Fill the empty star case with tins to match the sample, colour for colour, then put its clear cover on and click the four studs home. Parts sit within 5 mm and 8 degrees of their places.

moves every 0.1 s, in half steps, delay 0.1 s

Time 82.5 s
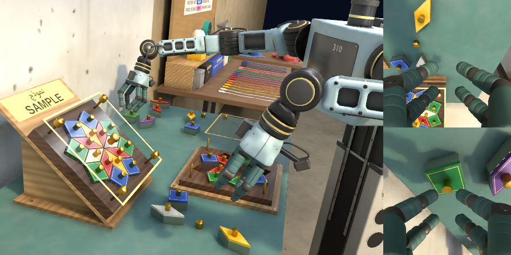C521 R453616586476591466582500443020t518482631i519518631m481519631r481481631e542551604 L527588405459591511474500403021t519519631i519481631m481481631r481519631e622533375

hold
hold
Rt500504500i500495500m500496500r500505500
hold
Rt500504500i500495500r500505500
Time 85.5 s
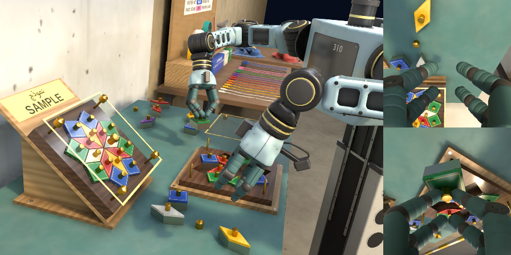C521 R520596527512591460595500531009t518487631i519512631m481509629r481493629e553544615 L527588405459591511474500403021t519519631i519481631m481481631r481519631e622533375

R605504414498458498500
R584524432498466500500
R558548454498476500500
R532562477
R514562491
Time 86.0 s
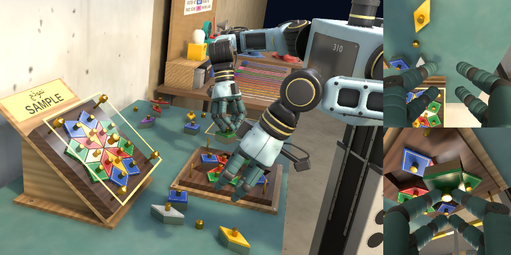C521 R538599512522591465584500554009t518487631i519512631m481509629r481493629e543550606 L527588405460591511474500403021t519519631i519481631m481481631r481519631e622532375

R506542499
R502522502500500500500
hold
hold
hold
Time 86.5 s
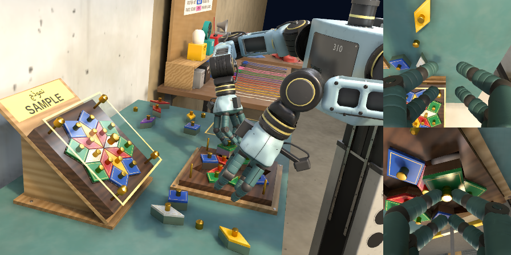C521 R541608510524591465582500557009t518487631i519512631m481509629r481493629e543554604 L527588405459591511474500403021t519519631i519481631m481481631r481519631e622532375

hold
hold
R503500504
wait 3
R500500502500494498500
R501500504500490498500
R500502502500490498500
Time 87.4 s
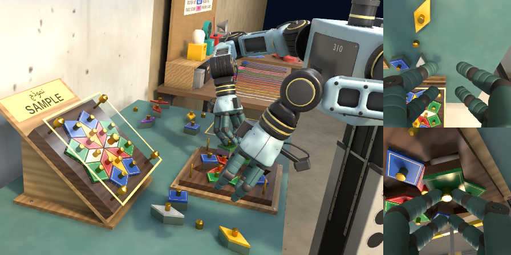C521 R541608510524591465582500557009t518487631i519512631m481509629r481493629e543554604 L527588405459591511474500403021t519519631i519481631m481481631r481519631e622532375

R500502502500494500500
R502508502
R502512502
R502520502
R502526502
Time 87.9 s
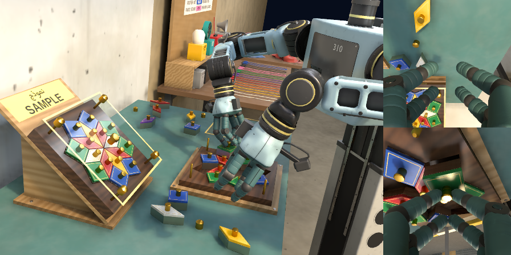C521 R541610511527590467579499561009t518487631i519512631m481509629r481493629e543555604 L527588405459591511474500403021t519519631i519481631m481481631r481519631e622533375

R502530502
R502526502
R500520502
R500514502t500503499i500495498
Rt500501500i500498500
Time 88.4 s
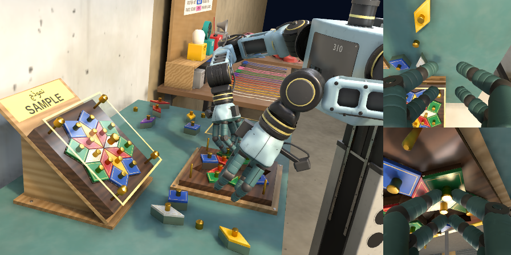C521 R541615510527590467579499561009t518487631i519512631m481509629r481493629e543557603 L527588405459591511474500403021t519519631i519481631m481481631r481519631e622532375

Rt500499500i500501500m500501500r500499500
Rt500497500i500503500m500504500r500496500
Rt500495499i500505499m500506500r500494500
Rt500494500i500506499m500507501r500491501
Rt500497500i500504499m500506501r500492501
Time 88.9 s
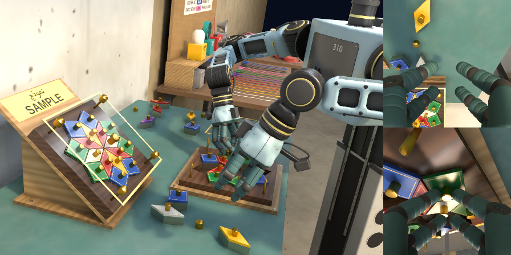C521 R541616511527590467579499561014t518484631i519515632m481512629r481490629e543557603 L527588405459591511474500403021t519519631i519481631m481481631r481519631e622532375

Ri500502500r500494501
Rm500503501r500496501
hold
hold
R500472502
R499446506500502500500
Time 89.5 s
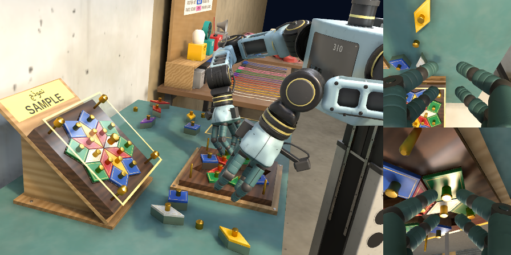C521 R541616511526590467579499561021t518481631i519519631m481518631r481482631e543557603 L527588405459591511474500403021t519519631i519481631m481481631r481519631e622532375

R485430526500510500500
R468432551500520500500
R449454580500530500500
R437474601500536500500
R430492610500540500500
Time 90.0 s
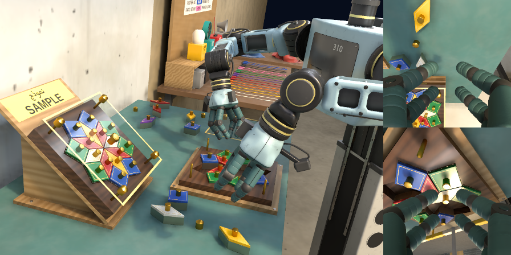C521 R537605517523591464584500554021t518481631i519519631m481518631r481482631e547550610 L527588405459591511474500403021t519519631i519481631m481481631r481519631e622533375

R427498615500542500500
R427500615500544500500
R427500615500544500500
R427500615502544500500
R427500615502544502500
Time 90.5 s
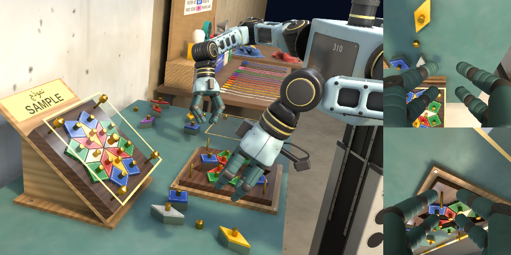C521 R521604540512590458597500526021t518481631i519519631m481518631r481482631e563540621 L527588405459591511474500403021t519519631i519481631m481481631r481519631e622533375

R427498615502544502500
R427498615500544502500
R428498617500544502500
R428500617500542502500
R428500617502542500500
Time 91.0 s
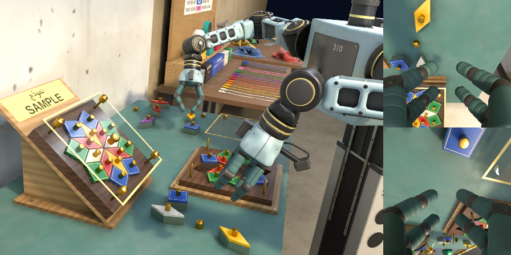C521 R505604564498590457600500495021t518481631i519519631m481518631r481482631e571534624 L527588405459591511474500403021t519519631i519481631m481481631r481519631e622532375

R427500615502542500500
R427500615502544500500
R427500615502544502500
R428500617502544502500
R429502614502544502500
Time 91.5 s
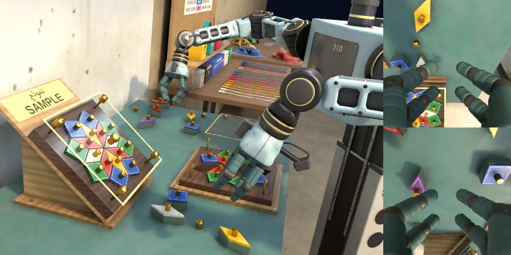C521 R489604588486590460594499465021t518481631i519519631m481518631r481482631e570534624 L527588405459591511474500403021t519519631i519481631m481481631r481519631e622532375

R435514605502540502500
R445530591502536502500
R462546563502526502500
R478554535
R493542514
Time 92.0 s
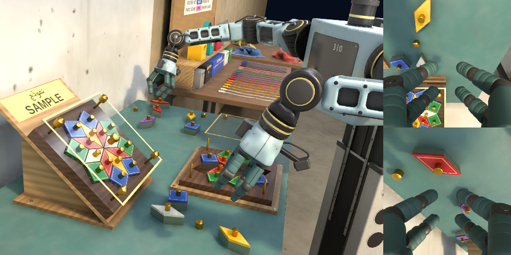C521 R476608609475590465581499441021t518481631i519519631m481518631r481482631e564539621 L527588405459591511474500403021t519519631i519481631m481481631r481519631e622532375

R498524502
hold
hold
hold
hold
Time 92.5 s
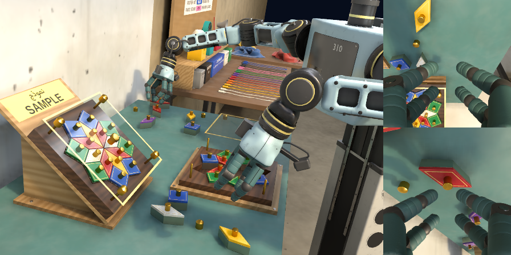C521 R475613611474591466579500439021t518481631i519519631m481518631r481482631e562541620 L527588405459591511474500403021t519519631i519481631m481481631r481519631e622532375

hold
hold
R502498498
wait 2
R504508497
R504518497
R504526499
R504526499
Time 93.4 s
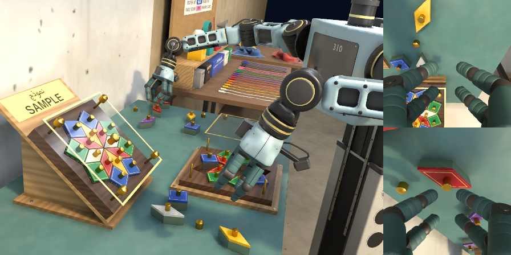C521 R475615611474591467579500439021t518481631i519519631m481518631r481482631e562542620 L527588405459591511474500403021t519519631i519481631m481481631r481519631e622532375

hold
hold
hold
Rt500505500i500495500m500495500r500504500
R502500500
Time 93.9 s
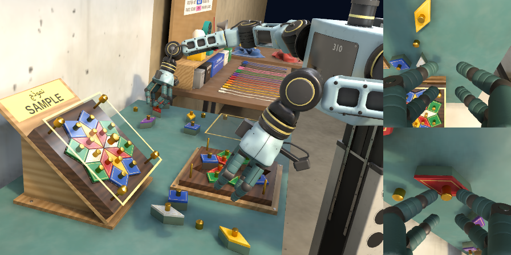C521 R475618611474591467579500439021t518481631i519519631m481518631r481482631e561543620 L527588405459591511474500403021t519519631i519481631m481481631r481519631e622532375

Rt500505500i500495500
Rt500504500i500495500m500496500r500504500
Rt500501500i500498500m500499500r500501500
Rt500503499i500495498m500495499r500504499
R502494500
R502472500t500504499i500494498m500495499r500504499
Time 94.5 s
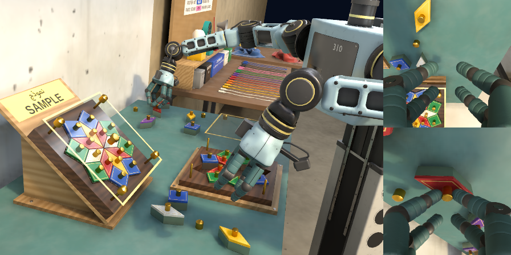C521 R475618611474591467579500439011t518487631i519514631m481512631r481487631e561543620 L527588405459591511474500403021t519519631i519481631m481481631r481519631e622532375

R504446497m500497499
R514422481500494500500t500504499
R527416460500486500500
R546432434500474500500
R561454410500464500500
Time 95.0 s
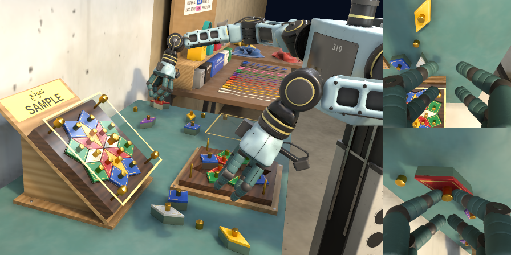C521 R476608608475591466581500441009t518488631i519513631m481508630r481490630e564539622 L527588405460591511474500403021t519519631i519481631m481481631r481519631e622532375

R573474396498458500500
R575484389498456498500
R577486386498454498500
R577488386500454498500
R579488386498454498500
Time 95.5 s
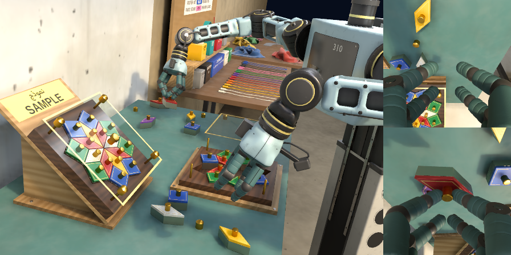C521 R490601588485591461594501465009t518488631i519513631m481508630r481491630e571533624 L527588405460591511474500403021t519519631i519481631m481481631r481519631e622532375

R579486388498454498500
R577486388498454498500
R577486388498454498500
R577488388498454498500
R577488388498454500500
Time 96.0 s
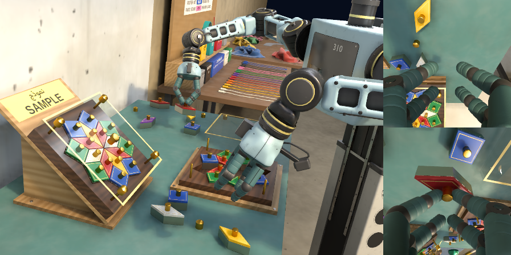C521 R506599565498591458600500496009t518488631i519513631m481508630r481491630e572532624 L527588405460591511474500403021t519519631i519481631m481481631r481519631e622532375

R577488388498456500500
R578488390500456500500
R578490390500456498500
R578492390500454498500
R576496391498456498500e429554461
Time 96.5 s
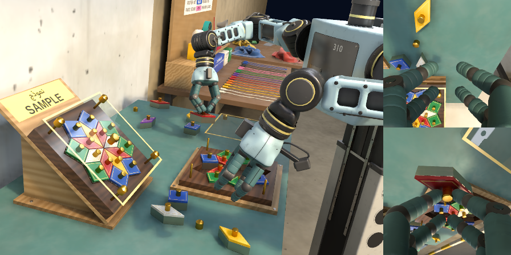C521 R522597542511591460596500528009t518488631i519513631m481508630r481491630e565537622 L527588405460591511474500403021t519519631i519481631m481481631r481519631e622532375

R576498393498456500500e422554448
R576498393498456500500
R576498393500456500500
R576498393500456500500
R574498393498456500500
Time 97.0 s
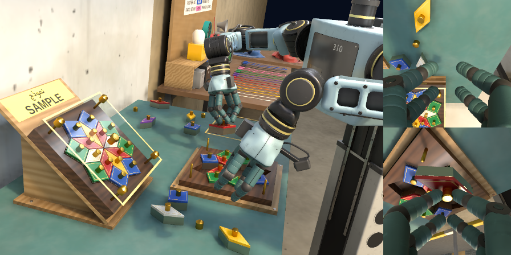C521 R538596520524591466582500557009t518488631i519513631m481508630r481491630e549549611 L527588405460591511474500403021t519519631i519481631m481481631r481519631e622533375

R575500395498456500500
R572506402498458498500
R556528425498468498500
R537550452498480500500
R520562478
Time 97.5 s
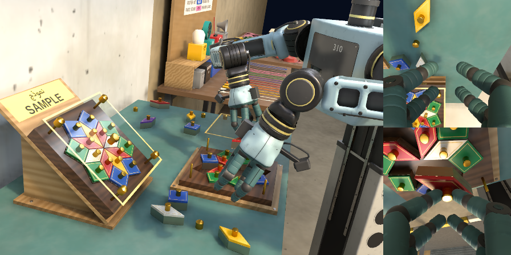C521 R551597500533591474563500578009t518488631i519513631m481508630r481491630e534560588 L527588405460591511474500403021t519519631i519481631m481481631r481519631e622533375

R509560494498496500500
R502540502
R501522504500500500500
hold
hold
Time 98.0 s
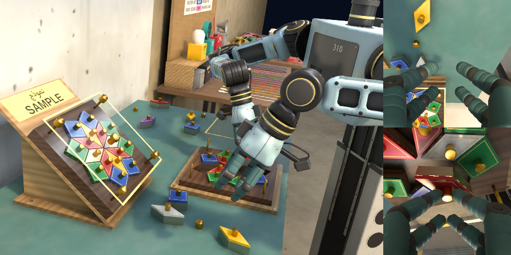C521 R555608496535590475558500582009t518488631i519513631m481508630r481491630e535565585 L527588405459591511474500403021t519519631i519481631m481481631r481519631e622533375

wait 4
R501498504
hold
hold
hold
R500500502500498502500
R500502502
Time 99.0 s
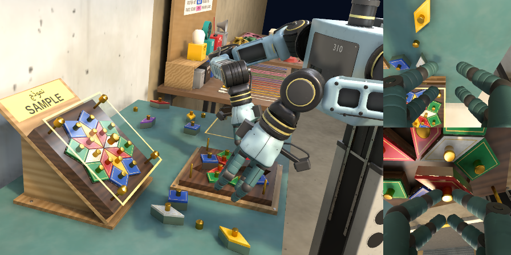C521 R554608496535591476558500581009t518488631i519513631m481508630r481491630e535565586 L527588405459591511474500403021t519519631i519481631m481481631r481519631e622533375

hold
R500504502
R502508502
R502514502
R502520502
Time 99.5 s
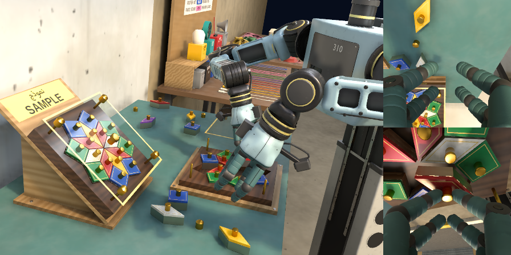C521 R554609496534591476557500582009t518488631i519513631m481508630r481491630e535565585 L527588405459591511474500403021t519519631i519481631m481481631r481519631e622533375

R500526502
R499528504
R499526506
R501520506
R501516506t500502499i500496499
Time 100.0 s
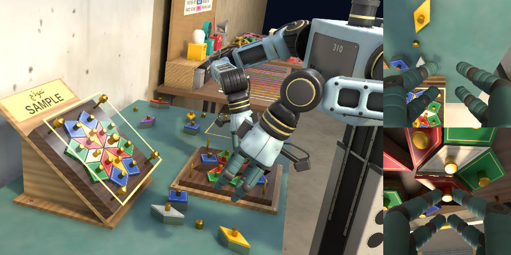C521 R554614496534591476557500582009t518488631i519513631m481508630r481491630e536567586 L527588405459591511474500403021t519519631i519481631m481481631r481519631e622533375

Rt500501500i500499500
Rt500499500i500501500m500501500r500499500
Rt500497500i500503500m500504500r500496500
Rt500495500i500505500m500506500r500494500
Rt500494500i500506500m500508501r500493501
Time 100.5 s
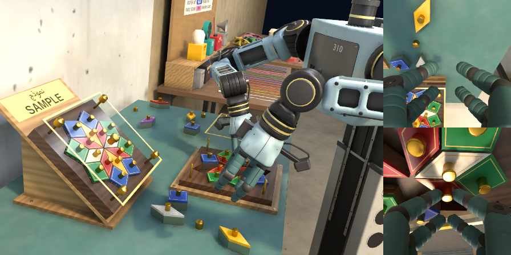C521 R554616497534591476557500582012t518486631i519514631m481508630r481490630e537568586 L527588405459591511474500403021t519519631i519481631m481481631r481519631e622533375

Rt500496500i500504500m500507501
Rm500506501r500496501
hold
Ri500499500
hold
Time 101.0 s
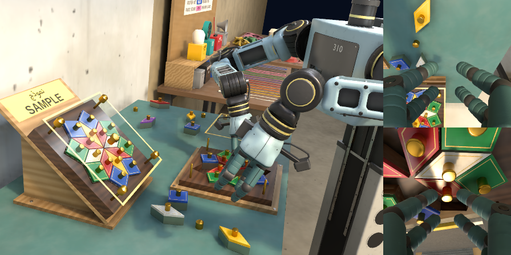C521 R554616497534591476557500582022t518481631i519519631m481518631r481483631e537568586 L527588405459591511474500403021t519519631i519481631m481481631r481519631e622533375

hold
R500472502
R499446506
R487430527500510500500t500501500
R474432552500520500500
R457454580500532500500
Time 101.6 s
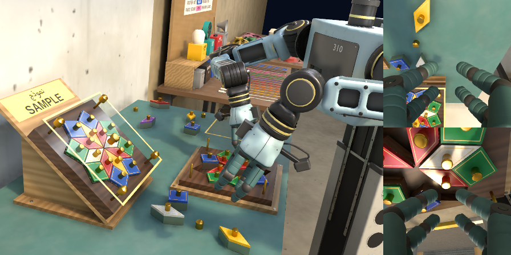C521 R553608498533591475559500580021t518481631i519518631m481518631r481482631e536565587 L527588404459591511474500403021t519519631i519481631m481481631r481519631e622533375

R447474601500540500500
R441492612500544500500
R439498614500546500500
R437500615502548498500
R437500615502548500500
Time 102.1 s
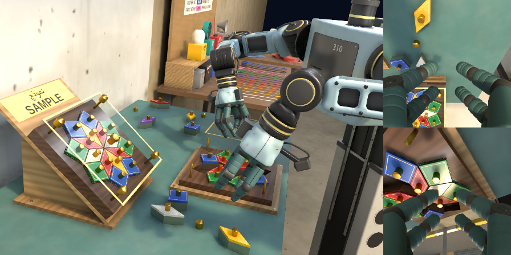C521 R541604519524591466580501560020t518482631i519518631m481518631r481482631e548554609 L527588405459591511474500403021t519519631i519481631m481481631r481519631e622533375

R437500615502548500500
R437500615500546500500
R437498615500546500500
R437500615500546500500
R437500615502548502500
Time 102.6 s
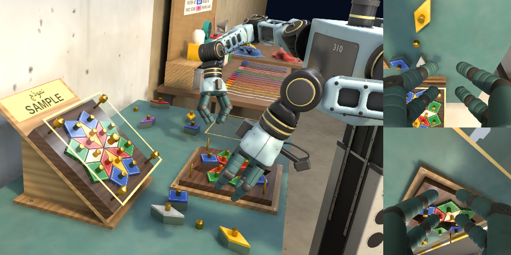C521 R527604542512591459596500529020t518482631i519518631m481518631r481482631e566538622 L527588405459591511474500403021t519519631i519481631m481481631r481519631e622533375

R437500615502548500500
R438498617500548500500e542468508
R438498617500546500500e538476507
R436498617500546502500e532486506
R438500617502546502500
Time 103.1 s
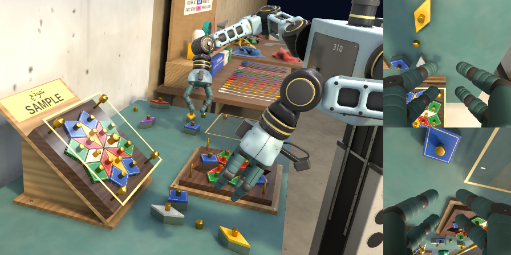C521 R514604566499590457600500496020t518482631i519518631m481518631r481482631e577529625 L527588405459591511474500403021t519519631i519481631m481481631r481519631e622532375

R436500617502548502500
R438500617502548500500
R438500617500548500500
R438498617500548502500
R438498617502548502500
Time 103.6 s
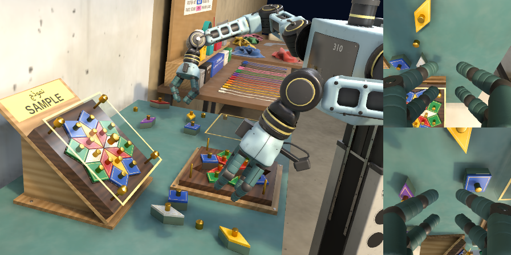C521 R500604591485590460593499463020t518482631i519518631m481518631r481482631e579527625 L527588405459591511474500403021t519519631i519481631m481481631r481519631e622532375

R438498617502548502500
R438500617502548500500
R438500617502548500500
R438500617502548502500
R439502614502546502500
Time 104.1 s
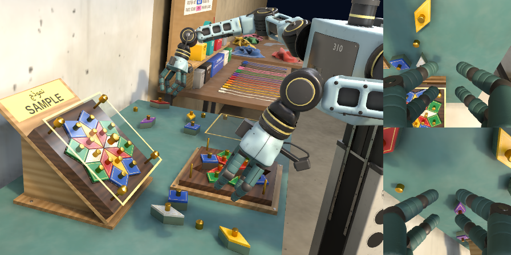C521 R486604616473591468575499434020t518482631i519518631m481518631r481482631e575530625 L527588405459591511474500403021t519519631i519481631m481481631r481519631e622532375

R446516605502544502500
R453532591502538502500
R468548562502526502500
R480554535502516502500
R493542514
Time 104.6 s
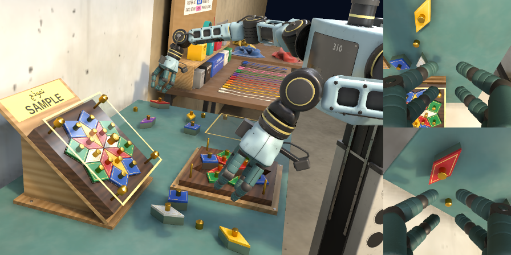C521 R476609635465591476555499417020t518482631i519518631m481518631r481482631e565539622 L527588405459591511474500403021t519519631i519481631m481481631r481519631e622532375

hold
hold
hold
hold
hold
hold
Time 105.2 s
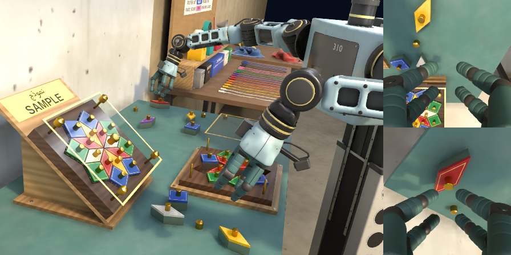C521 R475613636464591478553500415020t518482631i519518631m481518631r481482631e563541621 L527588405459591511474500403021t519519631i519481631m481481631r481519631e622532375

R503498495
hold
R503496495
hold
hold
hold
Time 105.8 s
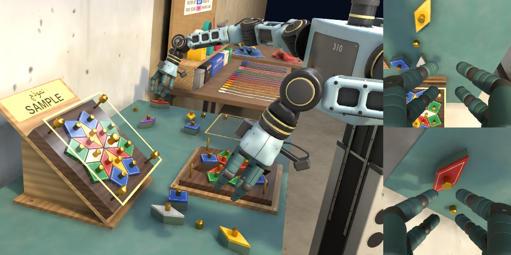C521 R475613636464591478553500415020t518482631i519518631m481518631r481482631e563541621 L527588405459591511474500403021t519519631i519481631m481481631r481519631e622532375

R502510500
R502520500
R504526499
R504526499
R504518499
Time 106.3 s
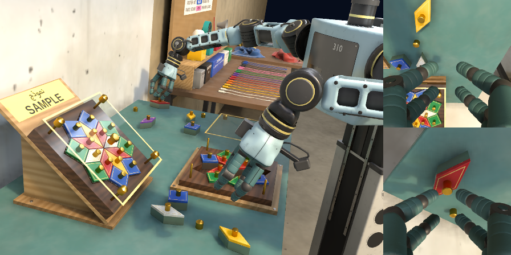C521 R475616636464591478553500415020t518482631i519518631m481518631r481482631e562542620 L527588405459591511474500403021t519519631i519481631m481481631r481519631e622532375

hold
hold
Rt500506500i500494500m500496501r500504501
hold
Ri500494500m500496500r500505500
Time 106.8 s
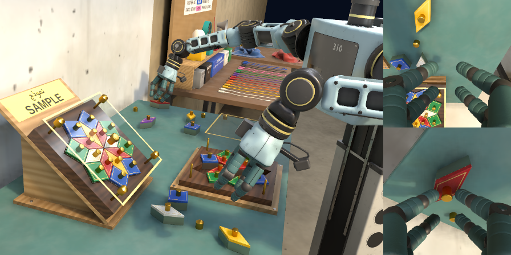C521 R475618636464591478553500415016t518484631i519516632m481517631r481483631e562543620 L527588405459591511474500403021t519519631i519481631m481481631r481519631e622532375

Rt500501499i500498499m500499499r500502499
Rt500503499i500494498m500495498r500505498
Rt500503498
R502494498t500504499
R502470498
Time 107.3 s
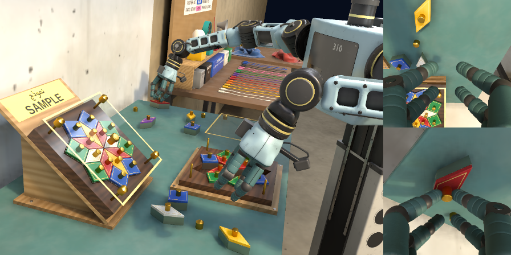C521 R475618636464591478553500415009t518487631i519513631m481511630r481489630e562543620 L527588405460591511474500403021t519519631i519481631m481481631r481519631e622532375

R503444495500498500500
R512422479500492500500i500495498
R524416456500482500500
R538434423500470500500
R547456401498460500500
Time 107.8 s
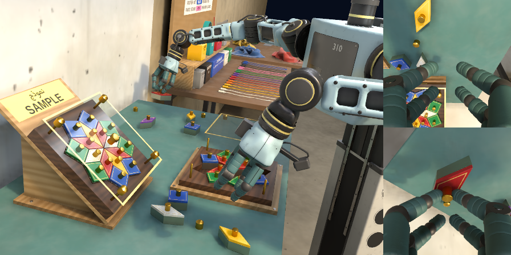C521 R477606632465591476558501418009t518488631i519513631m481510630r481490630e566538622 L527588405460591511474500403021t519519631i519481631m481481631r481519631e622532375

R554478383498454498500
R559486378498452498500e535476509
R559488378498450498500
R561488378498450500500
R561490378498450498500
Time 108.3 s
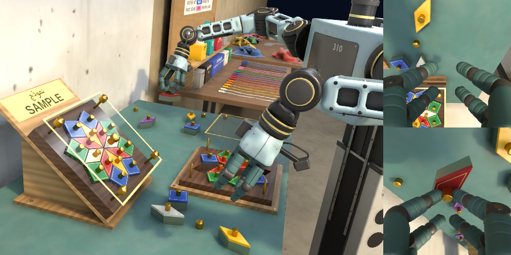C521 R488602608474591467580501441009t518488631i519513631m481510630r481490630e575530625 L527588405460591511474500403021t519519631i519481631m481481631r481519631e622532375

R561490378498450498500
R559490380498450498500
R559490380498450498500
R559490380498450500500
R559490380500450500500
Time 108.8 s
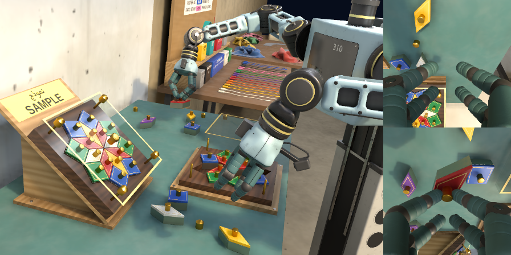C521 R500600583488591460596501471009t518488631i519513631m481510630r481490630e578528625 L527588405460591511474500403021t519519631i519481631m481481631r481519631e622532375

R561488379500450498500
R559488380500450498500
R559490380498450498500
R560490382498450498500
R560490382498452500500
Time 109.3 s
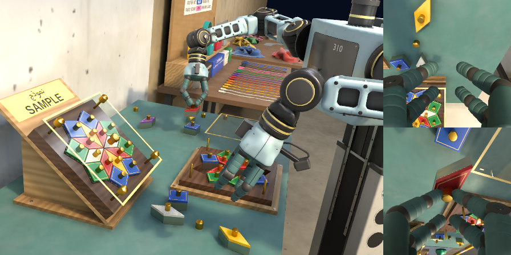C521 R511598561501591459600500503009t518488631i519513631m481510630r481490630e573531624 L527588405460591511474500403021t519519631i519481631m481481631r481519631e622532375

R558490384498452500500
R558492384498452500500
R558496384498452498500e420558459
R558498384500452500500
R559498386500452500500
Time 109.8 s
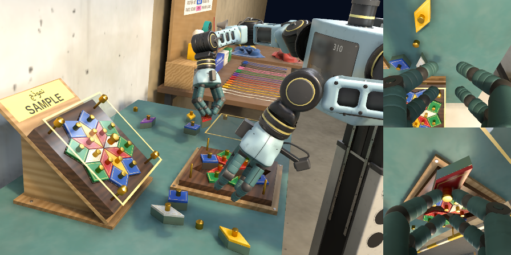C521 R524597534517591461592500540009t518488631i519513631m481510630r481490630e560541619 L527588405460591511474500403021t519519631i519481631m481481631r481519631e622532375

R559498386500452500500
R559498386498452500500
R559498386498452500500
R559498386498452500500
R557498388498452500500
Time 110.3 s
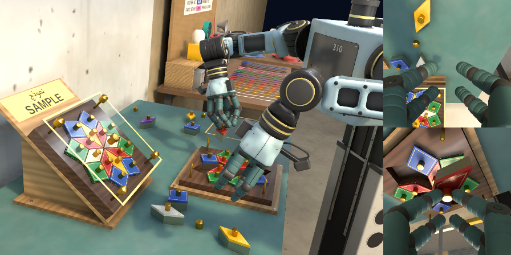C521 R536596510529591470572500569009t518488631i519513631m481510630r481490630e542553603 L527588405460591511474500403021t519519631i519481631m481481631r481519631e622533375

R557498388500452500500
R557500388498454500500
R556506393498456500500
R545526418498466500500
R530548445498476500500
